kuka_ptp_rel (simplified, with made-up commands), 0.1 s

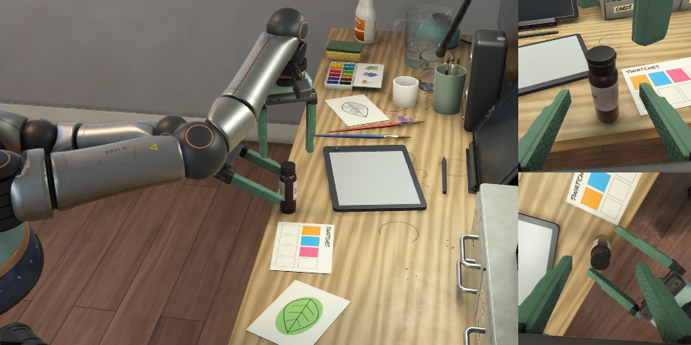R joints 89 24 -58 51 -112 113 140, 579 -252 142, 0 0 -100, -88 47 0, 74. L joints 53 -11 -54 62 -143 35 0, 581 -234 53, 53 -76 -38, -82 -58 0, 80. Torso joints 190. Camera -261 -1199 837, 55 67 -51, 77 -64 -1

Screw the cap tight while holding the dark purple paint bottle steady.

R: PTP_REL {A1 1.71, A2 2.05, A3 -3.43, A4 1.88, A5 3.95, A6 -0.46, A7 1.20}
R: GRIP(79.6)
L: PTP_REL {A1 -1.13, A2 2.64, A3 0.56, A4 5.86, A5 -0.82, A6 3.01, A7 1.65}
SET_torso({t1 -1.9})
